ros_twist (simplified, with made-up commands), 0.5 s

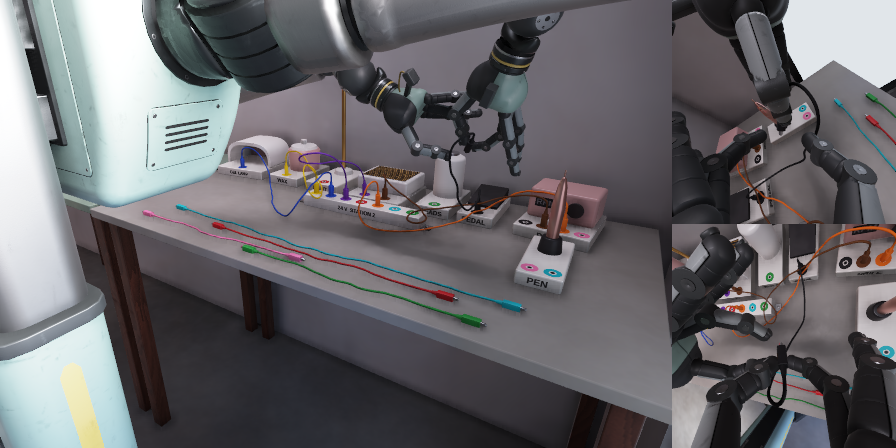R 509 -320 1019, 31 35 -88, 7 -94 -35, 4, tips 0 -13 143, 23 79 145, 0 9 145, -23 89 140. L 522 -282 1011, 1 -88 -47, -77 29 -56, 39, tips 0 30 145, 23 -103 129, 0 -28 147, -23 -98 133. Base. Camera -255 -529 1180, 77 50 -39, 54 -84 -1

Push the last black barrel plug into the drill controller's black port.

right_twist: {linear: {x: 0.061, y: -0.020, z: 0.023}, angular: {x: 0.25, y: 0.44, z: -1.34}}
right_gripper: {position: 0.000}
right_thumb: {thumb_x: 0.000, thumb_y: 0.000, thumb_z: 0.000}
right_index: {index_x: 0.000, index_y: 0.000, index_z: 0.000}
right_middle: {middle_x: 0.000, middle_y: 0.000, middle_z: 0.000}
right_ring: {ring_x: 0.000, ring_y: 0.000, ring_z: 0.000}
left_twist: {linear: {x: -0.008, y: 0.121, z: 0.032}, angular: {x: 0.20, y: -0.83, z: -0.38}}
left_gripper: {position: 0.040}
left_thumb: {thumb_x: 0.000, thumb_y: 0.000, thumb_z: 0.000}
left_index: {index_x: 0.000, index_y: 0.000, index_z: 0.000}
left_middle: {middle_x: 0.000, middle_y: 0.000, middle_z: 0.000}
left_ring: {ring_x: 0.000, ring_y: 0.000, ring_z: 0.000}
cmd_vel: {linear: {x: 0.000, y: 0.000}, angular: {z: 0.000}}
